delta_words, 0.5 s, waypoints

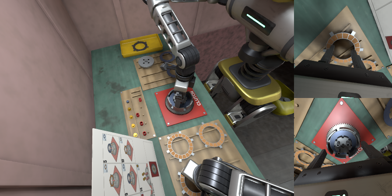R 104 518 350, 0 100 0, 33 0 95, 110. L 118 570 15, 0 100 0, -79 0 61, 53. Base. Camera 599, -8 84 54, 100 9 0

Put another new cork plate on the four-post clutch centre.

R right 2 up 23 away 74 ccw 4 L left 3 up 39 away 102 ccw 2 open 5 B500500500
